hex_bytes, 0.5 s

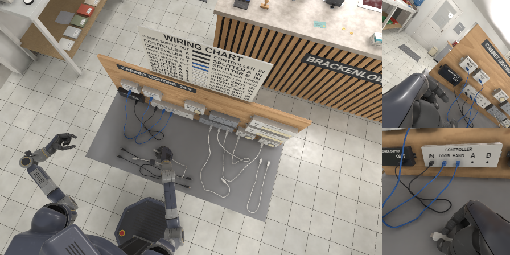R -197 1379 301, -58 77 27, 43 0 90, 0, tips 16 36 124, 16 58 125, 6 44 65, -9 40 58, -21 40 52. L -630 1222 321, 99 14 1, 1 0 -100, 19, tips 15 -23 124, 15 -71 125, 7 -43 74, -10 -40 66, -22 -39 59. Base. Camera 1402, 0 95 31, 100 0 0

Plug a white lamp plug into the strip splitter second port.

81497742A5957F6AE1FFF7F877F8407E587384480180E7F17F681C7E97FA8107F0800800800800800800CC4800800800800800800800800800800800800800800800800800800
